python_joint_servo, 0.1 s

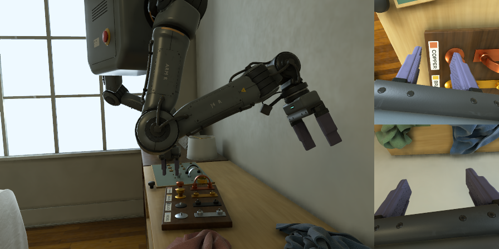R joints -24 5 30 139 -1 -99 0, 285 -480 327, 21 -39 -90, 42 86 -27, 94. L joints 21 51 -61 103 -64 -42 -15, 301 265 97, 0 0 -100, 69 -72 0, 50. Torso joints 604. Base. Camera -396 -874 448, 57 81 -9, 82 -58 -3
right.servo_j([-0.418, 0.082, 0.528, 2.420, -0.014, -1.720, 0.005])
right.gripper.move(0.094)
left.servo_j([0.374, 0.894, -1.072, 1.802, -1.123, -0.736, -0.263])
left.gripper.move(0.050)
torso.move(0.604)
base.move(0.000, 0.000, 0.000)

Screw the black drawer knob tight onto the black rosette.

right.servo_j([-0.418, 0.083, 0.527, 2.422, -0.014, -1.723, 0.006])
left.servo_j([0.279, 1.023, -1.013, 1.797, -1.002, -0.654, -0.301])
